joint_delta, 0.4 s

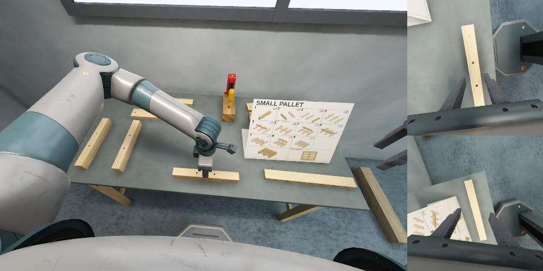R joints 109 90 -107 117 -89 92 -39, 423 -543 279, 0 0 -100, -91 41 0, 76. L joints 84 16 -113 123 71 -73 21, 408 19 100, 0 0 -100, -100 0 0, 50. Torso joints 771. Base. Head 5 54. Camera 128 3 726, 59 5 -81, 9 -100 0

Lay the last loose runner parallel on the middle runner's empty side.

L483500488487480508496500 B500500500
